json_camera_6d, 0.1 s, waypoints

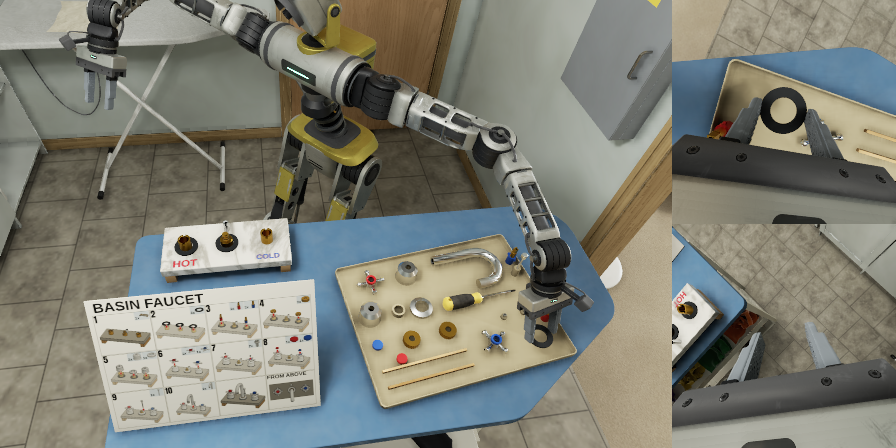R -590 -307 1195, -24 89 38, -90 -35 25, 52. L 467 245 1090, 11 87 48, -92 27 -28, 55. Base. Camera 1040, 5 -64 -76
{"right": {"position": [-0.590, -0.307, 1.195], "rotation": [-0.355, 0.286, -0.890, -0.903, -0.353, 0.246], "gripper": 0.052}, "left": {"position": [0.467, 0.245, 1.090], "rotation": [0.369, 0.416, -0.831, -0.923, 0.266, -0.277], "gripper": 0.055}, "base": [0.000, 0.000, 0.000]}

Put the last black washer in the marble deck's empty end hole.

{"right": {"position": [-0.591, -0.307, 1.195], "rotation": [-0.348, 0.289, -0.892, -0.906, -0.347, 0.241], "gripper": 0.052}, "left": {"position": [0.351, 0.250, 1.056], "rotation": [0.289, 0.432, -0.854, -0.955, 0.195, -0.224], "gripper": 0.048}, "base": [0.000, 0.000, 0.000]}
